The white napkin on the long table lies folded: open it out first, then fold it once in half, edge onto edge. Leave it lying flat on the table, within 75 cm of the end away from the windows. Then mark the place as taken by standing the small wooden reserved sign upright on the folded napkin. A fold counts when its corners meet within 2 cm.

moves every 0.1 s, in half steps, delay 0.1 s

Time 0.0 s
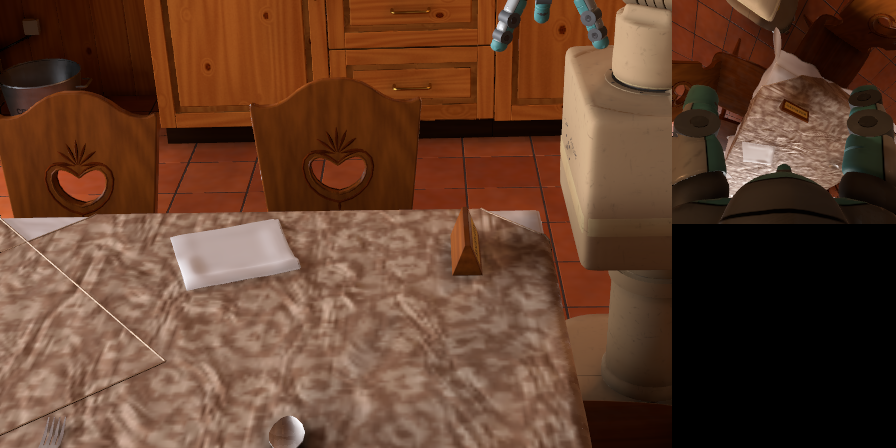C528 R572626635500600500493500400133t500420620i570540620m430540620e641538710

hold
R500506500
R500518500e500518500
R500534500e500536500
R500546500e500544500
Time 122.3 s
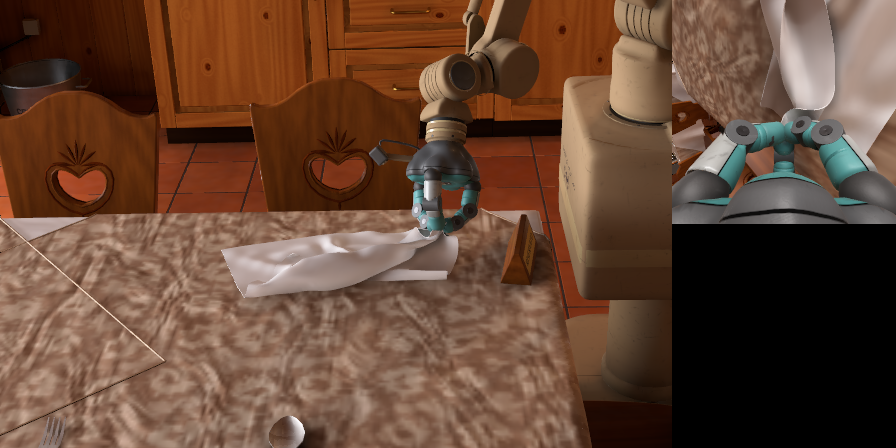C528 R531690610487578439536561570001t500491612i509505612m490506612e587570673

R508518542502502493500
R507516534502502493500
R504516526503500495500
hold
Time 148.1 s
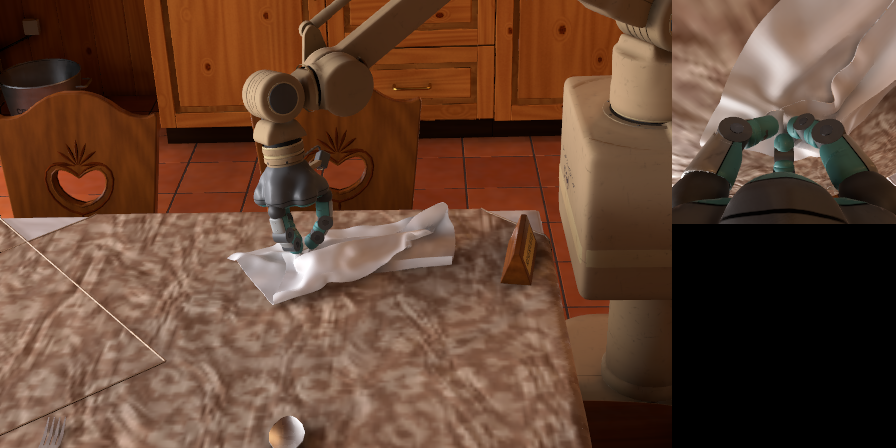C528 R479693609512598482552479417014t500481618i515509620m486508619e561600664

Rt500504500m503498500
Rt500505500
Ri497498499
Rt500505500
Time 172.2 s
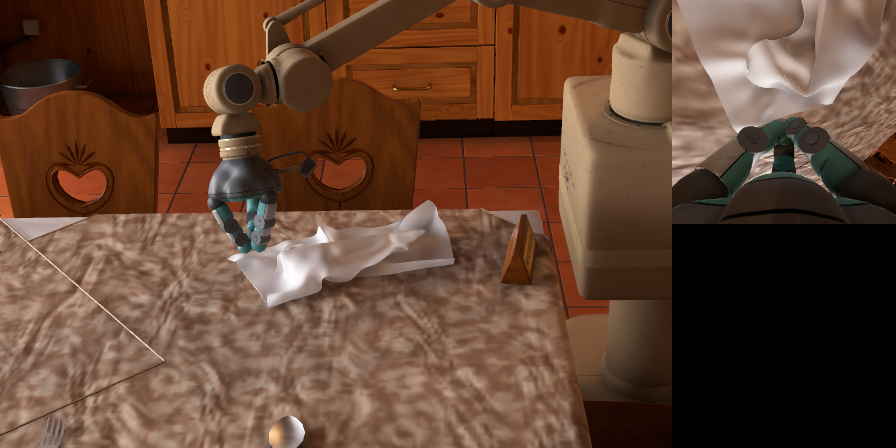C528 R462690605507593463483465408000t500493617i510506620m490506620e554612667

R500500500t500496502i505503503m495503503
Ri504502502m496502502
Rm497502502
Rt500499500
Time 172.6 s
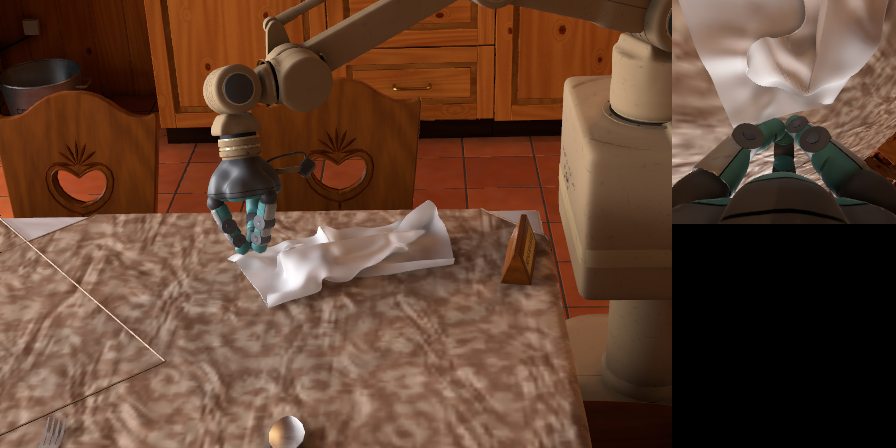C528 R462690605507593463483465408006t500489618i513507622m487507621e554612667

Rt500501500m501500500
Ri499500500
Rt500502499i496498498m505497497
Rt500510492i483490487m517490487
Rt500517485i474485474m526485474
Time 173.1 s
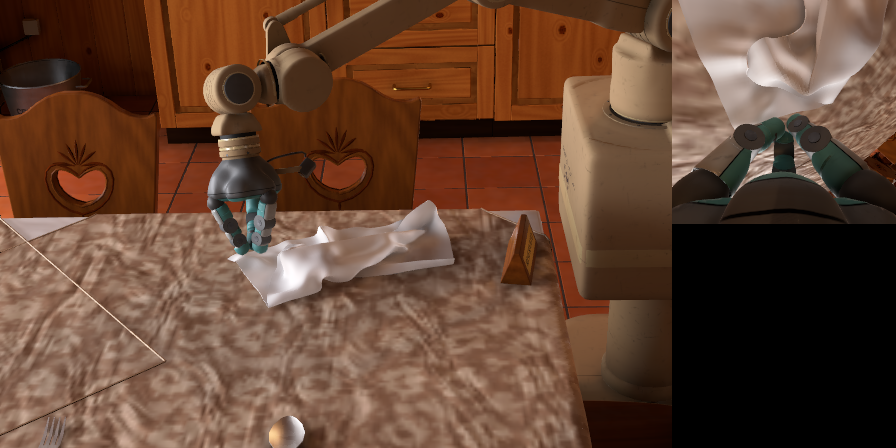C528 R462690605507593463483465408000t500491617i510506620m491505620e554612667

Rt500515486
Rt500509491i484491485m516491485
Rt500504495i491495492m509495492
Rt500500499i498499498m502499498
Rt500495502i505503503m495503503
hold
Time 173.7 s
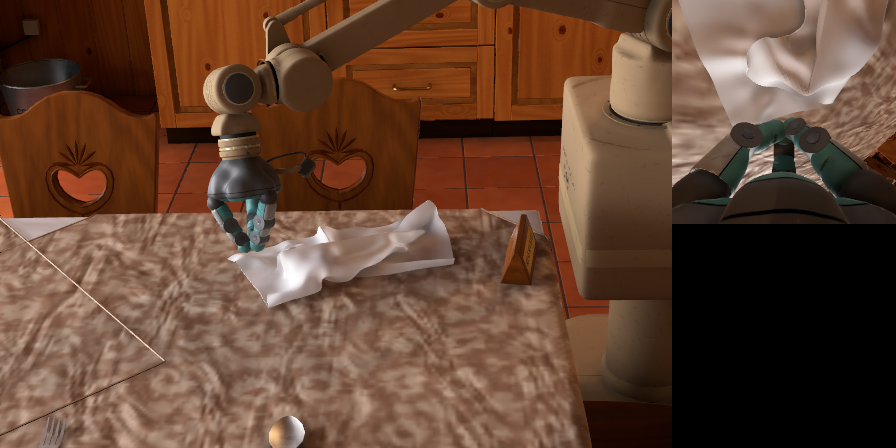C528 R462690605507593463483465408000t500491616i509505619m491505619e554612667

hold
Rt500507496i490494492m510494492
Rt500516488i478487479m522487479
Rt500518485i474485472m525485472
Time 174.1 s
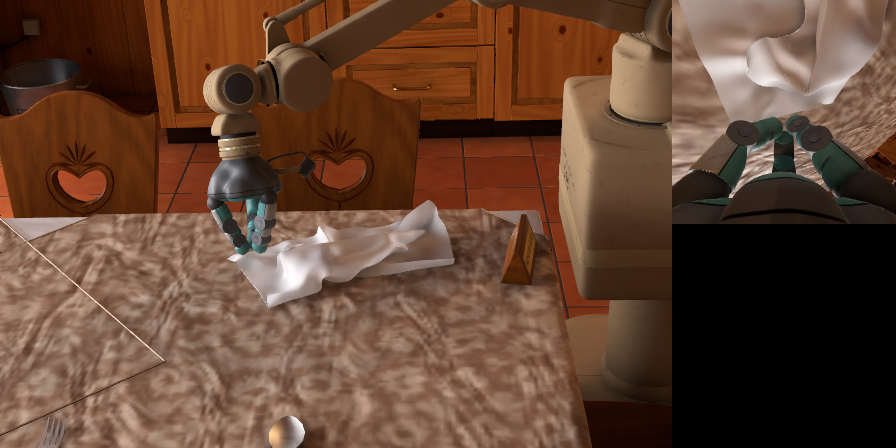C528 R462690605507593463483465408000t500490616i509505619m491505619e554612667

Rt500512490i482490482m518490482
Rt500507495i489493490m511493490
Rt500502498i495497496m505497496
Rt500497501i502501501m498501502
Rt500495502i505503503m495503503
hold
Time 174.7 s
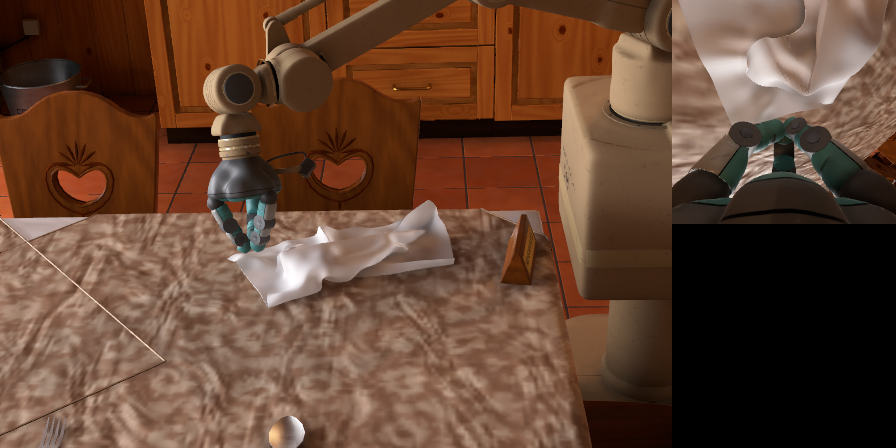C528 R462690605507593463483465408003t500489616i510506620m489506621e554612667

Rt500501500i499499499m502499498
Rt500511493i485491487m515491487
Rt500518485i475486474m523487474
Rt500515487i479488478m519489478
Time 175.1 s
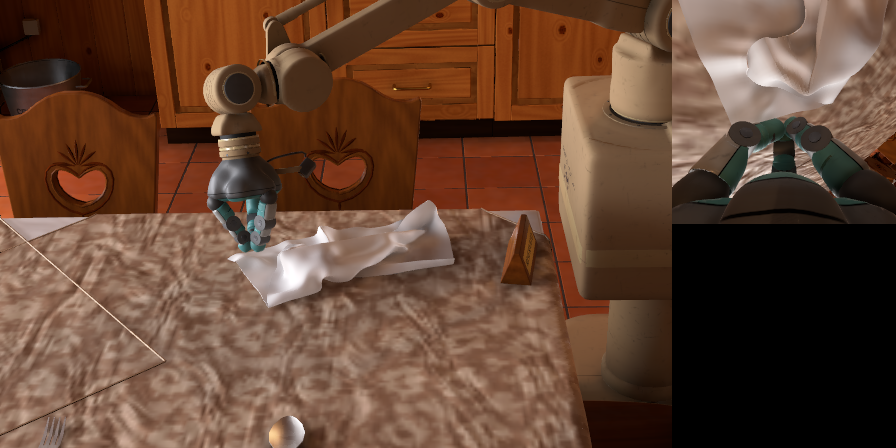C528 R462690605507593463483465408000t500490616i509505619m493504618e554612667

Rt500510492i485492486m513492486
Rt500493504i507504504m499501500
Rt500494504i506504504m494504504
Ri506503503
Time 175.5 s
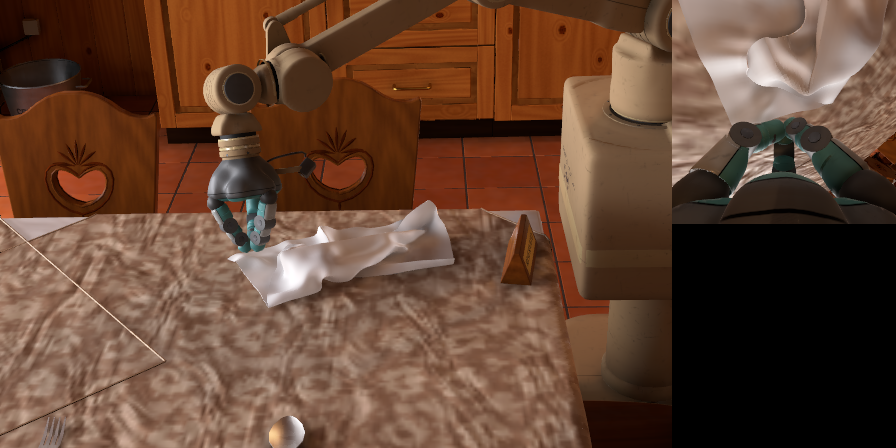C528 R462690605507593463483465408001t500489616i510506620m491505619e554612667

Rt500498502i502501501
Rt500501501m499500500
Rm497502501
Rt500503500i503502502
Rt500503499m497502501
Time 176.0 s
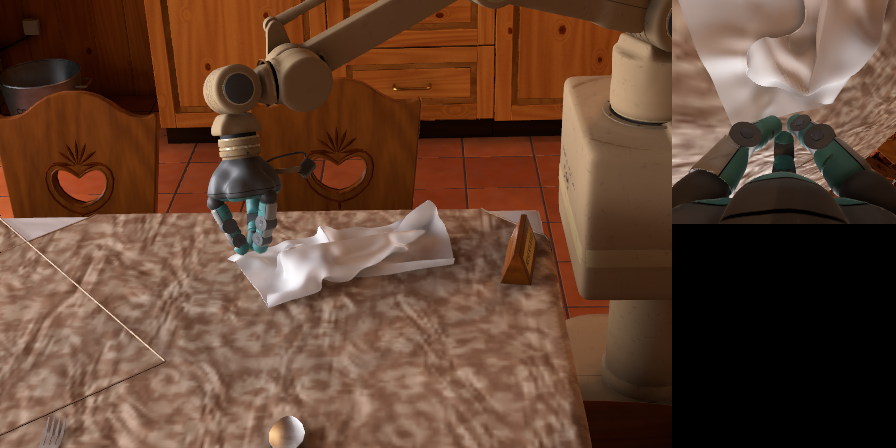C528 R462690605507593463483465408009t500486620i513508621m487508622e554612667

Rt500503499i502501501
Rt500503499
hold
Rt500502499i499500500m501500500
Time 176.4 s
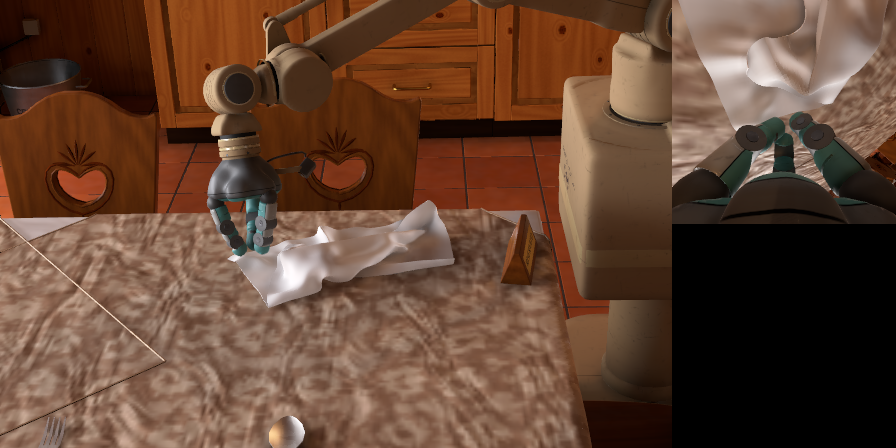C528 R462690605507593463483465408010t500490619i516509623m484509623e554612667

hold
Rt500502500
Rt500501500
hold
Rt500504498i489494494m510494495
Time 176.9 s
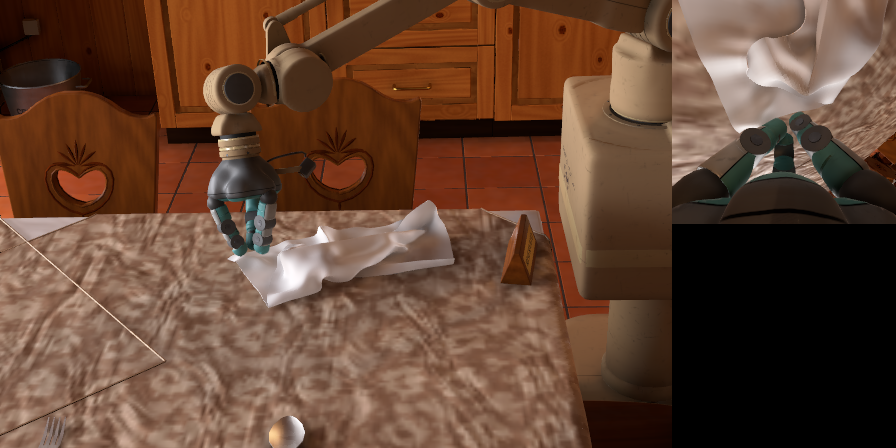C528 R462690605507593463483465408008t500492618i515509623m485509623e554612667

Rt500512491i478487483m522487484
Rt500518483i470483469m530483470
Rt500498501i503502502m497502502
R504492501503496501500t500494503i501501500m499501500
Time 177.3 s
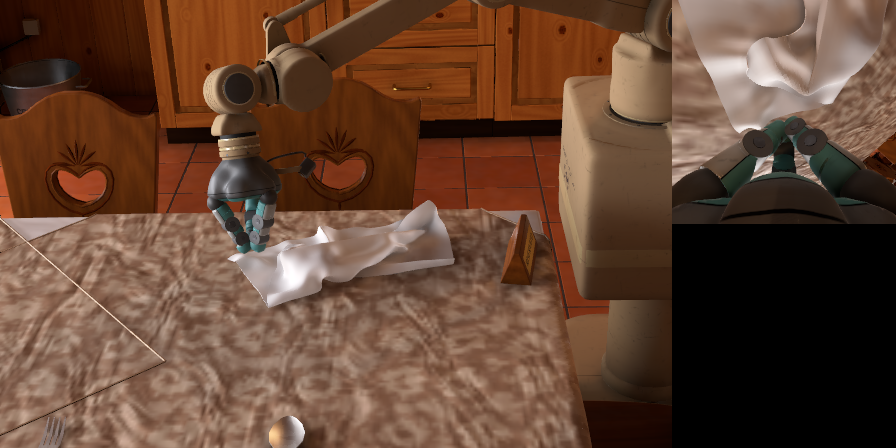C528 R462690605507593463483465408000t500494617i509505620m491505620e554612667

R510480499508490504500t500490503i503502502m496502502
R518472496515484506500t500493501i501501500m499501500
R525472494517478507500t500491501i504502502m496502502
R534478493518476509500t500496500
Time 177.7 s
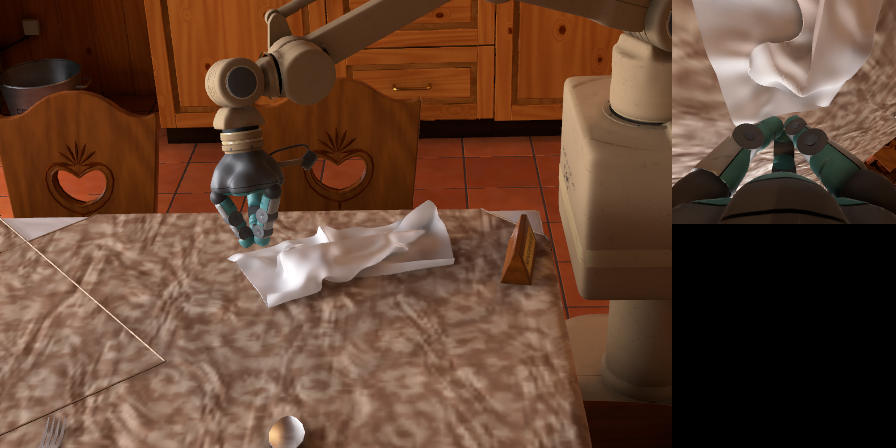C528 R464686604507595469490469405004t500487619i511506621m490506620e556610666

R539486491520476508500t500494500i506503502m494503502
R542496488520476508500t500498500i504502502m496502502
R540510489520476508500t500496500i505503499m494503499
R534522493519476506500t500494500i509505498m491505498
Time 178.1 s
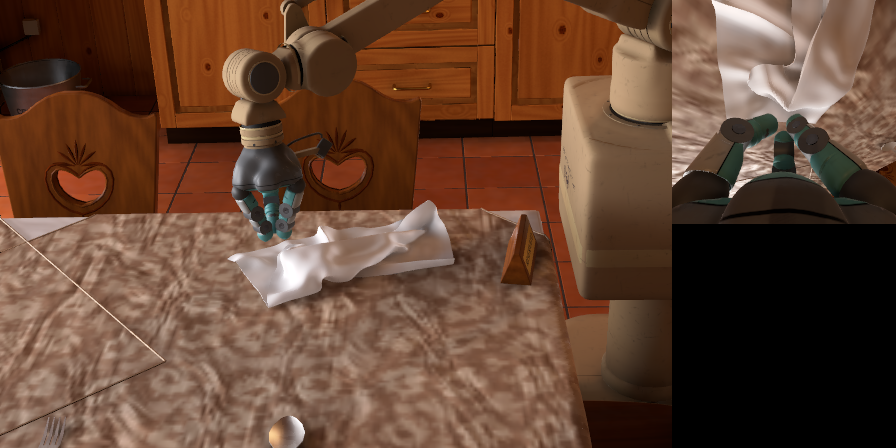C528 R472683603505598483509483402012t500481619i513507622m487507622e561603662

R523530494517476507500t500491500i513508499m487508499
R513530496515480506500t500489501i515508500m486508500
R508526497512484504500t500488500i513508500m487508500
R502522499509490503500t500491500i510506499m490506499
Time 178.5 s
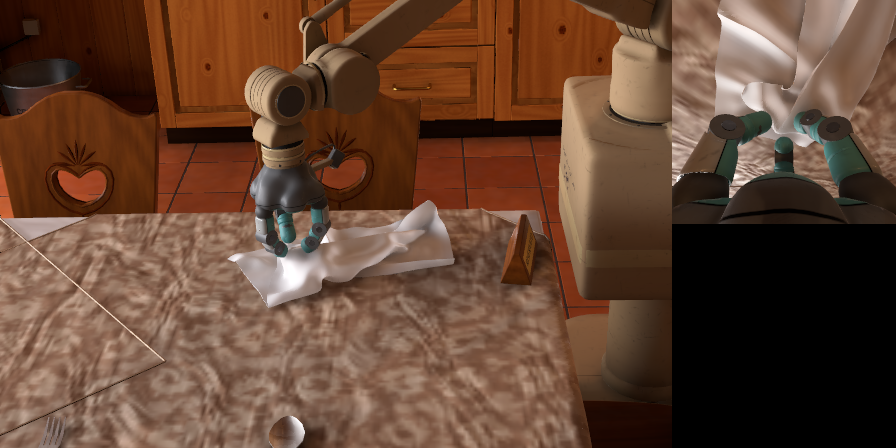C528 R477690601501600497528497404036t500471620i524514620m476514620e563604657

R501516502t500494500
R501512502m496502500
R500512500
R500510500
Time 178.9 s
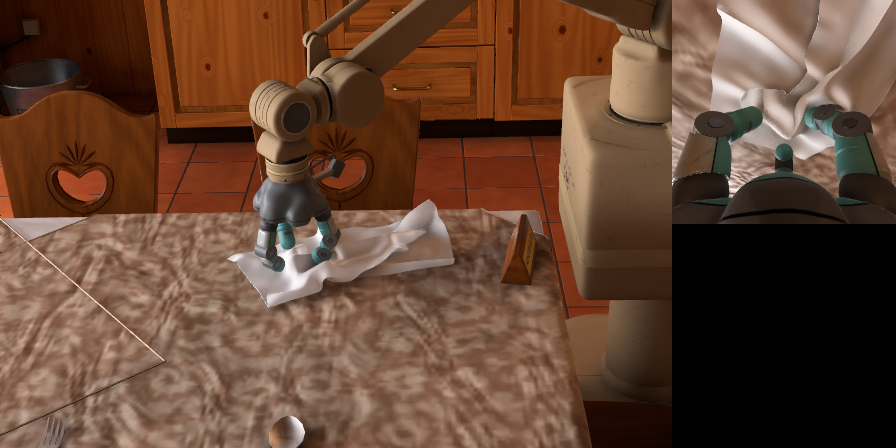C528 R478693601500600500531500405052t500463620i531518619m469518619e563605657

hold
hold
R500500500
hold
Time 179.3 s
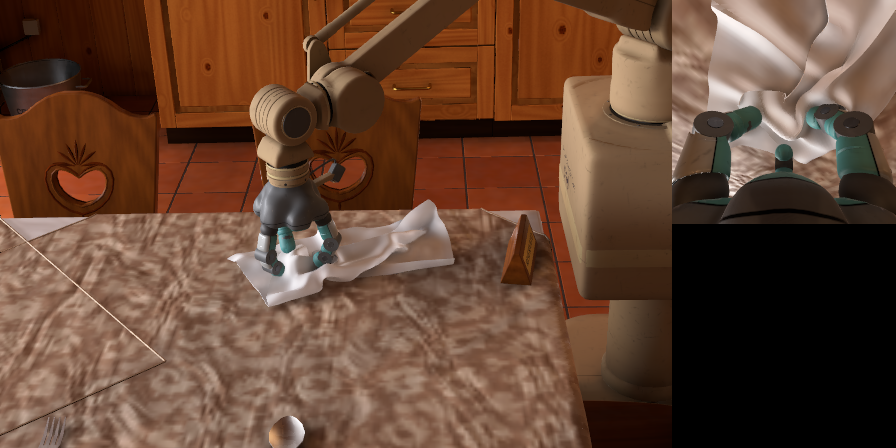C528 R477695601500600500530500405053t500463620i532519619m468518619e563606656

hold
hold
R502504499t500501500i499499500m501499500
R502510499t500504499i496498499m504498499
R502508499t500512495i487492494m514492493
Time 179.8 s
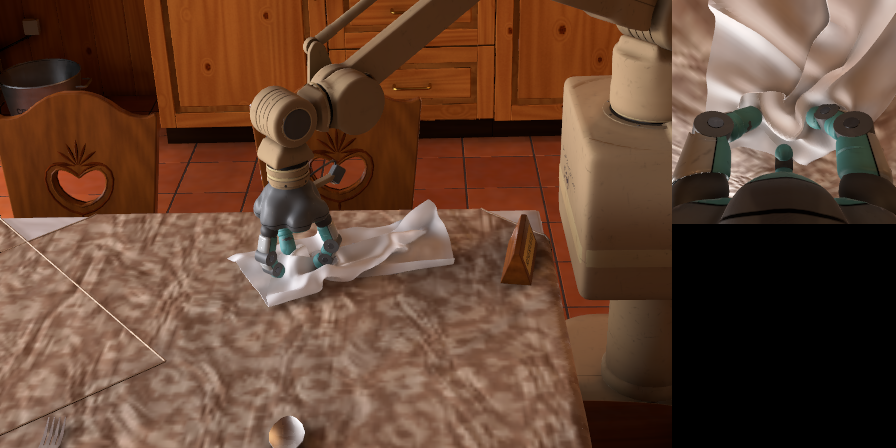C528 R478696601500600500530500405052t500463620i532518619m469518619e563606656

Rt500519490i478487486m522487485
Rt500518490i478488485m522487484
Rt500512493m515491489
Rt500506498i493496496m507496497
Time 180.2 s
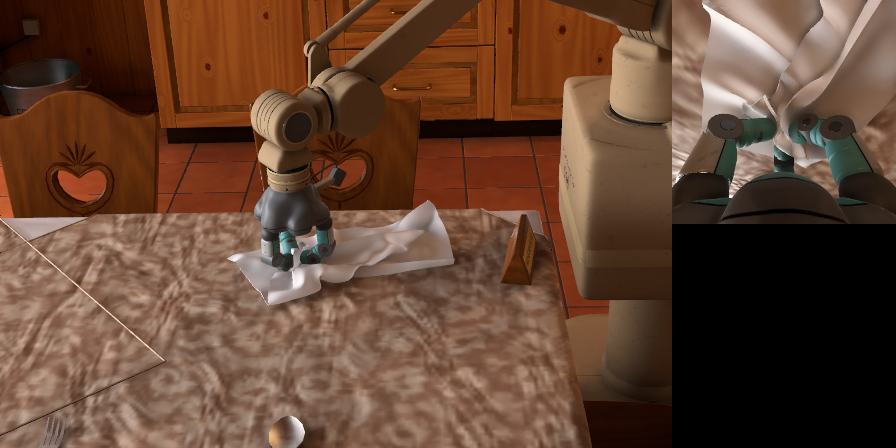C528 R478696601500600500530500405007t500483610i511506607m490506606e563606656

Rt500504500i495497500m504498501
R503500501t500504500i494496498m505497499
Rt500506498i492495495m507496496
R502498499t500507496i490494491m509495492
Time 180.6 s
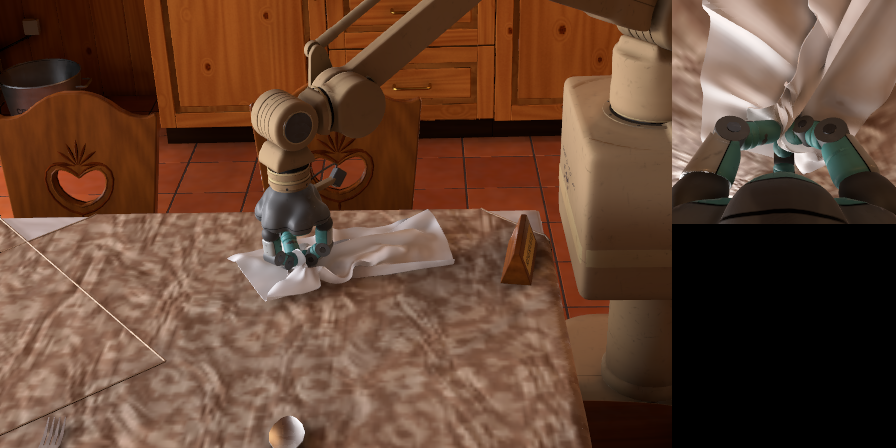C528 R478696601500600500530500405005t500485612i511506611m491505610e563606656

Rt500508495m510494491
Rt500508495i489494490
hold
Rt500509494i488493489m511494490
R502500499i488493488
Rt500510493i487493488m512493489
Ri487492487m512493488
hold
Rt500511492i486492486m513493487
hold
Rt500511491
Ri486492485m513492486
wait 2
R492488503500492500500
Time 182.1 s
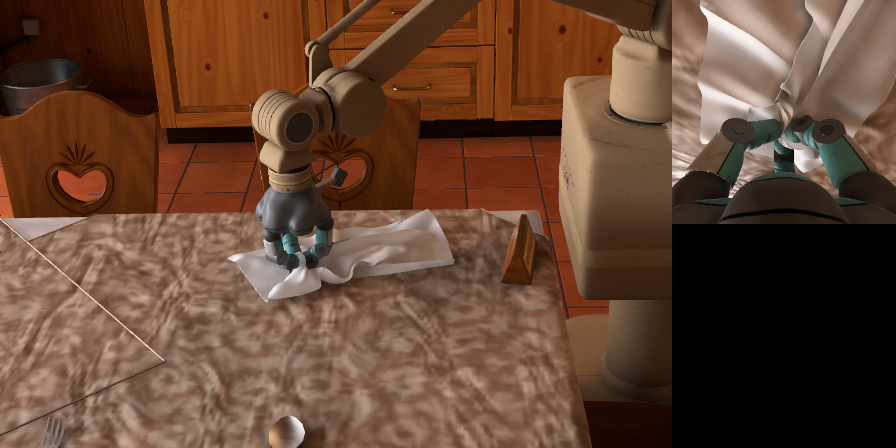C528 R478696601500600500530500405003t500487614i511506613m491505612e563606656

R483478506500484500500
R477474508500482500500
R479476505500482500500
R487484504
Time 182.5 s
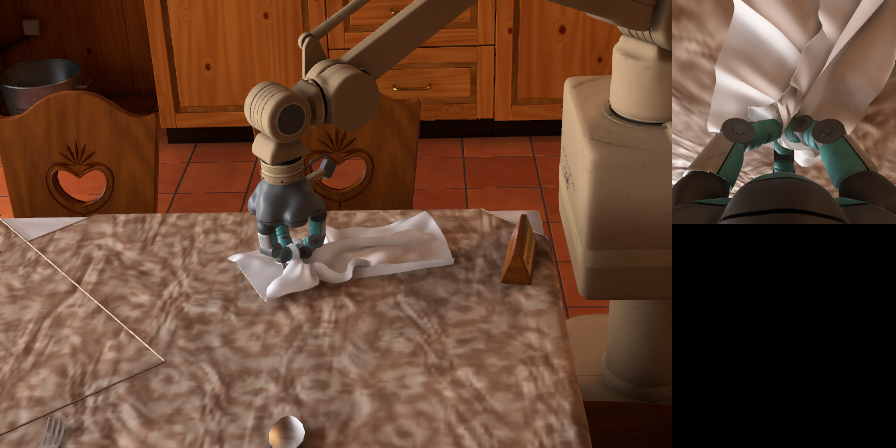C528 R475692602501600500540500409003t500487614i511506613m491505612e562608657

hold
R500498500
hold
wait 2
R500500500498498501500
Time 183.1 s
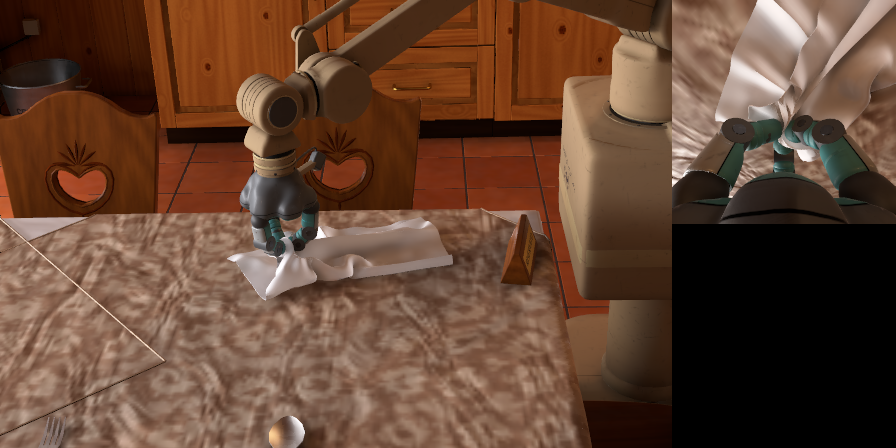C528 R473691602500600500543500410003t500487614i511506613m491505612e561608657

R490500501498488501500
R480500504500480500500
R476504504500476500500
R476506504500476500500
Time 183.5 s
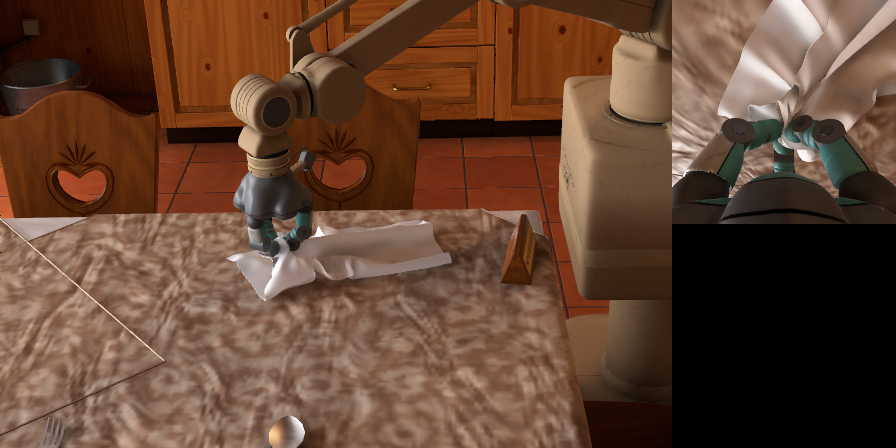C528 R470691602500600500552500415003t500487614i511506613m491505612e560610657

R476510504501476502500
R478512503501476502500
R483516499500476500500
R487518498500478500500
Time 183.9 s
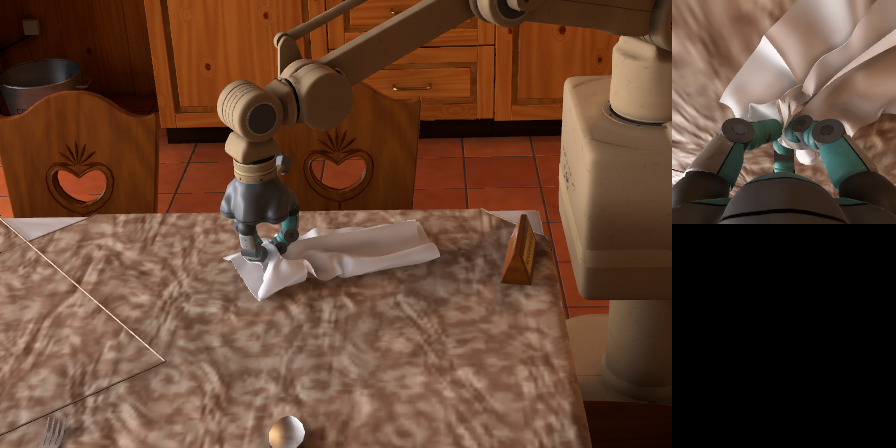C528 R466694603500600500567500426003t500487614i511506613m491505612e558617657

R491512499500486500500
hold
hold
hold
